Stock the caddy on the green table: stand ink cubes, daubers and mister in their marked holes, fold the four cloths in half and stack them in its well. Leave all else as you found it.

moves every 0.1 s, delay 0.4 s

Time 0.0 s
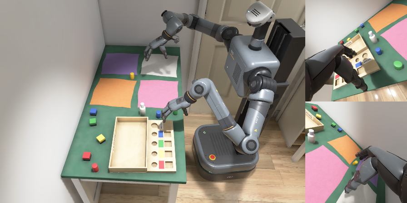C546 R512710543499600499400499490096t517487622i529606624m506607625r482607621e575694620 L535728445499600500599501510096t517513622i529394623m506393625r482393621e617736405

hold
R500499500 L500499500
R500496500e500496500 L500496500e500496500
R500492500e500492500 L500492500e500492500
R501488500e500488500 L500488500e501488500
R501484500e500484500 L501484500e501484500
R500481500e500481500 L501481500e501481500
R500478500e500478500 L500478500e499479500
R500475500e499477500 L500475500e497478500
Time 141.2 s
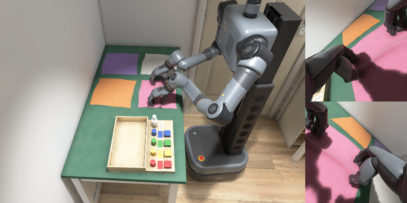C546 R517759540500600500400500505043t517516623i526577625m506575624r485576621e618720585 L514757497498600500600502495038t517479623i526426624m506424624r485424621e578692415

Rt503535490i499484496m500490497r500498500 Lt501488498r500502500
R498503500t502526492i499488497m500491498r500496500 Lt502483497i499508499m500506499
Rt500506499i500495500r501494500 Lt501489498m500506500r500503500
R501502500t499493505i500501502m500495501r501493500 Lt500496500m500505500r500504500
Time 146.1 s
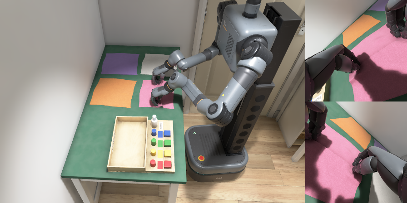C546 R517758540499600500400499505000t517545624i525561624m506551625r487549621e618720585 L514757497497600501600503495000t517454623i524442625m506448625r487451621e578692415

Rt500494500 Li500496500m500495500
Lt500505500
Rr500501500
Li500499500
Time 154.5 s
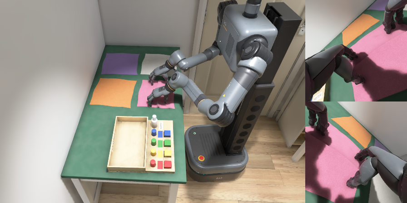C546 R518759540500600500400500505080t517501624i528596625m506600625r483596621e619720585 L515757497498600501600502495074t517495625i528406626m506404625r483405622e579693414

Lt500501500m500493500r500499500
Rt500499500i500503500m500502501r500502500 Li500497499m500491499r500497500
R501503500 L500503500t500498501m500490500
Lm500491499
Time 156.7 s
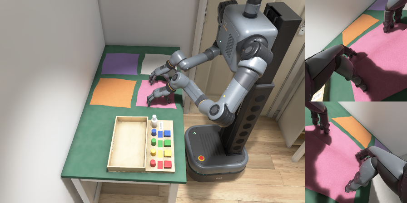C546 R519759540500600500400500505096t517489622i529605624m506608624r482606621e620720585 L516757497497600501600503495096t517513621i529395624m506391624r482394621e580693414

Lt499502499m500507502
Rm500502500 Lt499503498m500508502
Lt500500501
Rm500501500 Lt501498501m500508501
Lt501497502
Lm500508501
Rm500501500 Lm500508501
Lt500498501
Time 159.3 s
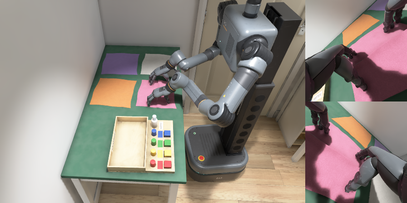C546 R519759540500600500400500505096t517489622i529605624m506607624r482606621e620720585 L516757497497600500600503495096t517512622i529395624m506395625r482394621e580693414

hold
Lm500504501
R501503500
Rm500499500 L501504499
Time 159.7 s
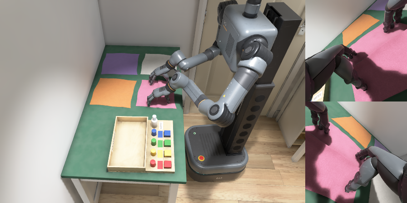C546 R519759540500600500400500505096t517489622i529605624m506606625r482606621e620720585 L516757497497600500600503495096t517511622i529395624m506395624r482394621e580693414

Lm500503501
Rm500498500 L501503500
Lt500500499
Lt500500499m500503501
hold
Rm500497501 Lt500500501m500502501
hold
Lt500500501
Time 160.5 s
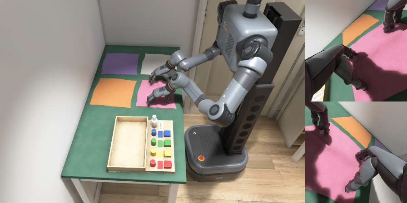C546 R519759540500600500400500505096t517489622i529605624m506607624r482606621e620720585 L516757497497600500600503495096t517511622i529395624m506395624r482394621e580693414

L501504499t500501500m500501501
hold
hold
Rm500496501
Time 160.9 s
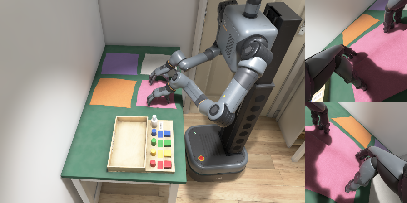C546 R519759540500600500400500505096t517489622i529605624m506607624r482606621e620720585 L516757497497600500600503495096t517512622i529395624m506395625r482394621e580693414

Lm500501500
hold
hold
Lm500500501
Rm500496501
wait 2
Rm500495501
hold
Lm500499500
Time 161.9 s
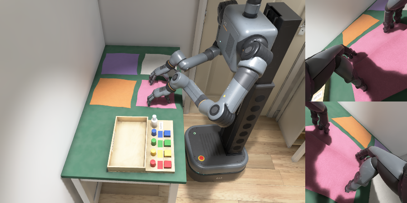C546 R519759540500600500400500505096t517489622i529605624m506607624r482606621e620720585 L516757497497600500600503495096t517512622i529395624m506395625r482394621e580693414

hold
hold
hold
Rm500495501
hold
Lm500499500
hold
Lt500499500
Lm500499500
Rm500494501
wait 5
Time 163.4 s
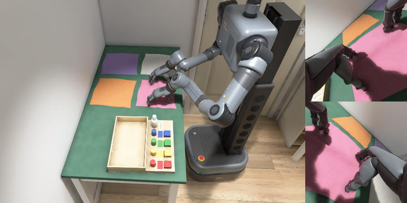C546 R519759540500600500400500505096t517489622i529605624m506606624r482606621e620720585 L516757497497600500600503495096t517511622i529395624m506394624r482394621e580693414

hold
hold
hold
Lt500498500
hold
Lt500498500
Rm500494501 Lt500498500
Lt500498500
Lt500497500
hold
hold
hold
Lt501499501
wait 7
Lm500500501
hold
hold
hold
hold
hold
Lm500499500
hold
hold
Rm500493501
hold
Lm500499500
hold
Rm500494502
hold
hold
Rm500495501 Lt501500500
hold
hold
hold
hold
Rm500496500
Lm500499499
hold
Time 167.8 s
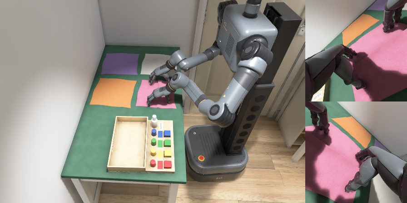C546 R519759540500600500400500505096t517489622i529605624m506606625r482606621e620720585 L516757497497600500600503495096t517508622i529395624m506394625r482394621e580693414

hold
hold
Lm500500501
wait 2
Rm500496501
Lt501499500
hold
R500501501t500501501i500499501m500495501r500499500 L500502500t501498501i500501501m500502501r500501500
R500498501m500494501 L501499499499499499500
R500496501499500498500t500503501i500497501m500495500r500496500 L501496499t500496501i500503501m500505501r500504500
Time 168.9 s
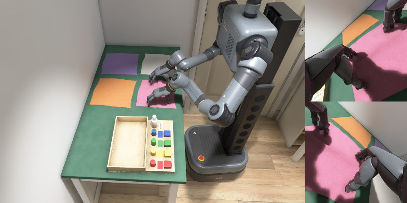C546 R519759540500600500400500505096t517489622i529605624m506606625r482606621e620720585 L516757497497600500600503495096t518508622i529395624m506394624r482394621e580693414

R501494500 L501494500500499498500t499499501m500506501
R501494500m500501500 L501494500t499502500m500503500
Lt499503500m500500499
R500499500m500501500
Rt500503501i500498500m500499500r500499499 Lt500499500i500500499m500501499r500502500
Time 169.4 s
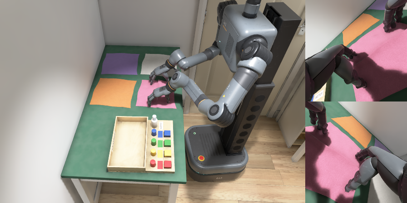C546 R519758540502600500400502505095t517490623i529603624m506600625r482603622e620720585 L516756497498600500600502496091t518505623i529398625m506397625r482397621e580693414

Rt500505501i500499500m500500499r500498499 Lt500496501m500501500
Rt500511502i500496501m500499500r500496500 Lt500491502i500502501m500502501r500505500
R501499500t500503500i500497500m500497500 L501499500t500497500i500500499m500504500
Rt500505501i500496501m500498500
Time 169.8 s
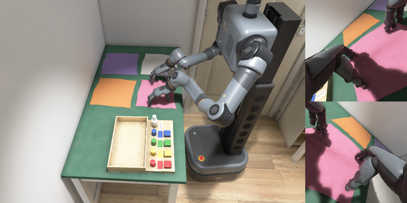C546 R519756540502600499400502505094t517492623i529602625m506602625r483602622e620720585 L517755497499600500600501496093t517508623i529399625m506399625r482398621e579693414

Rt500514501i499492501m500495500r500499500 Li500500499m500502500
Rt500498499i500500499m500498500 Lt500494500i500502500m500502500
Rt500503500i500499500m500498500 Lt500501500i500501500m500500501
Rt500491498i500505499m500499500r500499500 Lt500500499m500502500r500502500
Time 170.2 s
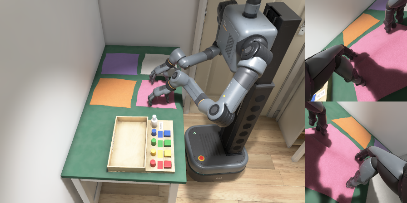C546 R519756540502600499400502505082t517499624i528597626m506599625r483598621e620720585 L517755497499600500600501496083t517501625i528403626m506402625r483403621e579693414

Rt500496500i500501500r500497500 Lt500501500i500499500m500501500
R501500500t500505500i500496500m500497500 L501500500t500492501i500503501m500503500
Rt500499499i500498499m500498500 Lt500499500i500503500m500501500
Rt500504500i500499500 Lt500494500i500502500m500502500
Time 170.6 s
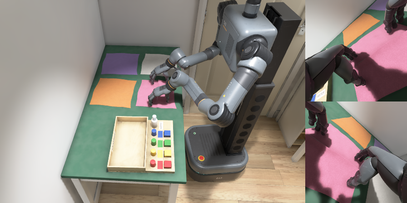C546 R519756540502600499400502505076t517503625i528595626m506597625r483597621e620720585 L517755497500600500600500496081t517501624i528404625m506404625r483403621e580692414

Rt500495499i500502499 Lt500489500i500504500m500503500
Rt500499500i500499500m500498500r500498500 Lt500501500i500500499m500502500r500503500
Rt500502500m500499500 Li500502499
Rt500500499m500499500r500499500 Lt500507499
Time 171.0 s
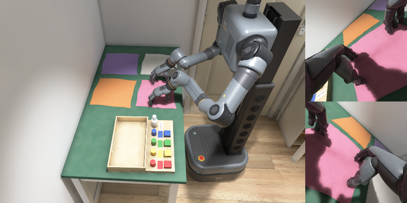C546 R520756540502600499400502505074t517503624i528593625m506594625r483594621e620720585 L517755497499600500600500496075t517498624i528406626m506406625r483405621e580693414

Rt500504500i500497500m500499500r500499500
Rt500511501i499492501m500496500r500497500 Li500502500m500502500r500503500
R501500500t500502500i500497500 L501500500t500498500i500502500m500501500
Rt500505500i500498500m500498500 Lt500491501i500506501m500503500
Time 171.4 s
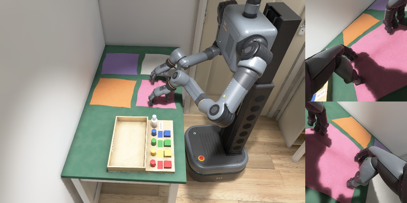C546 R520756540502600499400502505074t517502624i528593625m506593625r483593621e620720585 L517755497500600500600500496072t517497624i528408625m506408625r483407621e580693414

Rt500495499i500502499m500499500r500499500 Lt500498500i500502500m500501500
Rt500502500i500499500m500498500r500497500 Lt500493500i500504500m500502500r500503500
Rt500509500i500495500m500496500 Lt500500499i500501500m500503500
Rt500501500i500499500m500499500 Lt500493500i500504500
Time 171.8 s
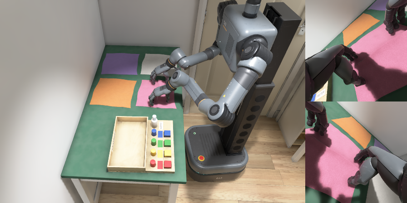C546 R520756540502600499400502505064t517508624i527588625m506590625r484590621e620720585 L517755497500600500600500496071t517497624i527410625m506409625r484410621e580693414

R501500500t500497500i500499500m500499500 L501500500t500502500i500499500
Rt500497500i500499500m500498500r500498500 Lt500499500i500501500m500502500r500503500
Rt500503500m500499500r500497500 Lt500499500i500501500m500501500
Rt500499500i500499500m500498500r500499500 Lt500493500i500504500m500502500
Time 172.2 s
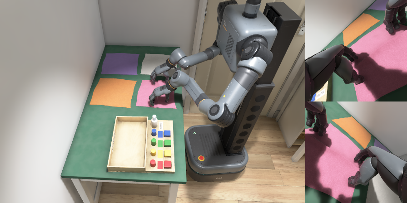C546 R520756540502600499400502505058t517512624i527586625m506587625r484588621e620720585 L517755497500600500600500496062t517492624i527414625m506412625r484413621e580693414

Rt500503500i500498500m500498500r500499500 Lt500499500i500501500m500501500
Rt501510499i500494499m500495499r500497500 Lt500499500i500501500m500502500r500502500
Rt500502500i500497500m500497500 Lt500499500i500501500m500501500r500503500
R501500500t500507499i500495500m500496500r500497500 L501500500t500494500i500504500m500502500
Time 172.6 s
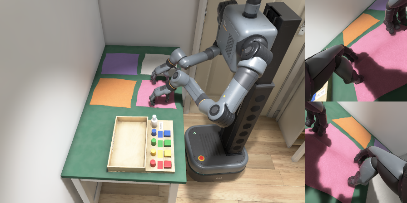C546 R520756540502600499400502505058t517510624i527585625m506586625r484585621e620720585 L518755497499600500600500496058t517490624i527416625m506414625r484415621e580693413

Rt500496500i500501500m500499500 Lt499500500i500501500m500501500
Rt500499500i500498500m500498500r500498500 Lt500496500i500503500m500503500r500503500
R500502500r500497500 L500501500t500501500m500502500r500502500
R501503500t500502500i500498500m500498500r500498500 L501503500t500499500m500501500r500503500
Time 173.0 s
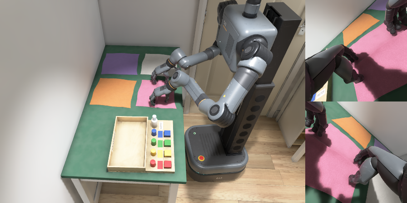C546 R520756540502600499400502505050t517515624i527581625m506582624r484583621e620720585 L518755497499600500600500496054t517487624i527418625m506415625r484418621e580693413

R501505500t500503500m500499500r500497500 L501505500t500491499i500505499m500503499
R500506500t500508499i500496500m500498500 L500505500t500499500i500501500m500504500
R500504500t500501500i500499500m500499500 L500504500t500495499i500504499
Rm500499500 Lt500504500i500499500m500502500
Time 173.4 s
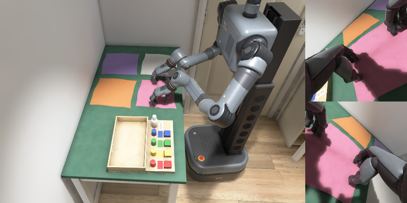C546 R520757540502600499400502505049t517514624i526579625m506580624r484580621e621720585 L518755497500600500600500496048t517484624i526421625m506418625r484420621e580693413

Rt500497500m500499500 Lm500502500
Rt500498500
hold
R500501500m500498500 Lm500502500
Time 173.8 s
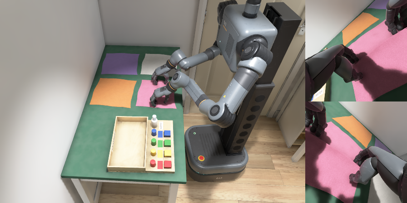C546 R520758540502600499400502505041t517519623i526576625m506579624r485578621e621719585 L518757497499600500600501496042t517480623i526424624m506421625r485422621e580693414

R500502500 L501503500t500501500m500503500
R500503500
hold
R501503500 Lm500503500
L501504500
Rm500498501 Lt500501500
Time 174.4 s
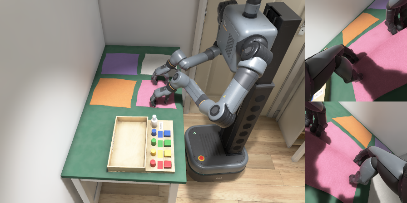C546 R520758540501600499400501505045t517516623i526577625m506578624r485578621e621719585 L518757497499600500600501496045t517483623i526423624m506421625r485422621e581693414

R501504500 Lm500503500
Lt500501501
hold
Lm500504500
hold
L501504500t501502500m500502500
R501504500500500499500 Lt501503500m500501500
hold
